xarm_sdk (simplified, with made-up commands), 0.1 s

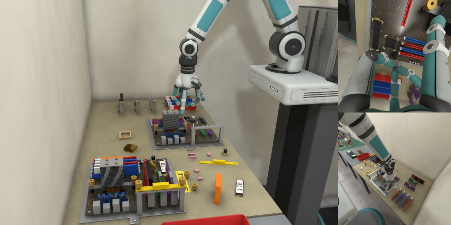R 463 -50 874, 0 0 -100, 76 -64 0, 14, tips 0 -15 132, 105 -34 136, 9 12 133, -9 12 133, -104 -34 137. Base. Camera 760 1122 1332, -17 -91 -38, -98 18 1
arm.set_servo_cartesian([463.1, -50.1, 874.2, 179.9, -0.2, 49.9])
arm.set_gripper_position(76)
arm.move_thumb(0.0, -15.1, 132.4)
arm.move_index(104.9, -34.0, 136.2)
arm.move_middle(9.1, 12.4, 133.1)
arm.move_ring(-8.7, 12.1, 133.0)
arm.move_little(-103.6, -34.0, 136.7)
base.move(0.0, 0.0, 0.0)

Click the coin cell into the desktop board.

arm.set_servo_cartesian([461.4, -50.0, 835.1, 179.9, -0.2, 49.1])
arm.set_gripper_position(57)
arm.move_thumb(0.0, -13.2, 130.6)
arm.move_index(107.2, -35.3, 134.3)
arm.move_middle(8.0, 10.5, 131.9)
arm.move_ring(-8.4, 11.1, 132.5)
arm.move_little(-103.6, -34.1, 136.6)
base.move(0.1, 0.3, 0.0)
